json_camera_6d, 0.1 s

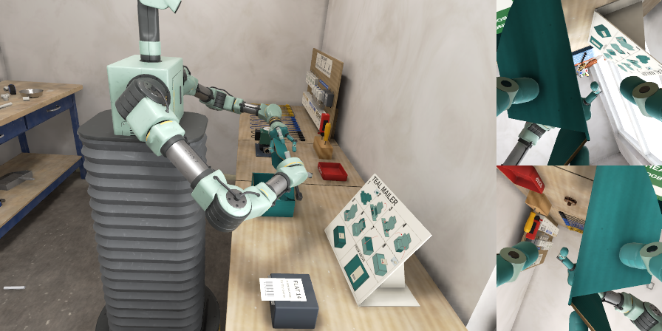R 163 18 1227, 13 -1 99, -96 -25 12, 75, tips 0 -45 146, 38 23 147, -40 23 147. L 157 -73 1424, 18 74 -64, 95 4 32, 75, tips 0 45 146, 38 -23 147, -40 -23 146. Base. Camera 721, 6 -91 -42
{"right": {"position": [0.163, 0.018, 1.227], "rotation": [-0.243, 0.969, 0.044, -0.961, -0.247, 0.123], "gripper": 0.075, "thumb": [0.000, -0.045, 0.146], "index": [0.038, 0.023, 0.147], "middle": [-0.040, 0.023, 0.147]}, "left": {"position": [0.157, -0.073, 1.424], "rotation": [-0.262, 0.667, 0.697, 0.948, 0.042, 0.316], "gripper": 0.075, "thumb": [0.000, 0.045, 0.146], "index": [0.038, -0.023, 0.147], "middle": [-0.040, -0.023, 0.146]}, "base": [0.000, 0.000, 0.000]}

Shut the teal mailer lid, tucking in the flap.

{"right": {"position": [0.125, 0.031, 1.234], "rotation": [0.060, 0.996, 0.060, -0.989, 0.051, 0.142], "gripper": 0.074, "thumb": [0.000, -0.046, 0.146], "index": [0.038, 0.022, 0.147], "middle": [-0.040, 0.022, 0.147]}, "left": {"position": [0.118, -0.059, 1.427], "rotation": [0.040, 0.690, 0.723, 0.981, -0.165, 0.103], "gripper": 0.074, "thumb": [0.000, 0.045, 0.146], "index": [0.039, -0.022, 0.147], "middle": [-0.039, -0.023, 0.147]}, "base": [0.000, 0.000, 0.000]}
